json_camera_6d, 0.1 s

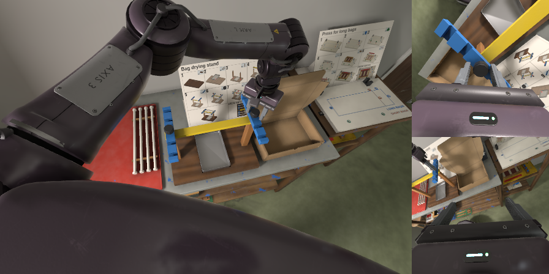R 578 171 364, -21 -33 92, 97 9 25, 110. L 177 -86 668, 0 50 87, -81 -51 29, 43. Base. Head 17 60. Camera 806, 0 -50 -87
{"right": {"position": [0.578, 0.171, 0.364], "rotation": [0.160, -0.942, -0.296, 0.965, 0.087, 0.247], "gripper": 0.110}, "left": {"position": [0.177, -0.086, 0.668], "rotation": [-0.590, 0.700, -0.402, -0.807, -0.511, 0.294], "gripper": 0.043}, "base": [0.000, 0.000, 0.000], "head": [0.301, 1.050]}

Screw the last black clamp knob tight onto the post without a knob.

{"right": {"position": [0.578, 0.171, 0.364], "rotation": [0.160, -0.941, -0.297, 0.965, 0.086, 0.246], "gripper": 0.110}, "left": {"position": [0.177, -0.086, 0.668], "rotation": [-0.591, 0.700, -0.401, -0.807, -0.512, 0.295], "gripper": 0.029}, "base": [0.000, 0.000, 0.000], "head": [0.300, 1.050]}
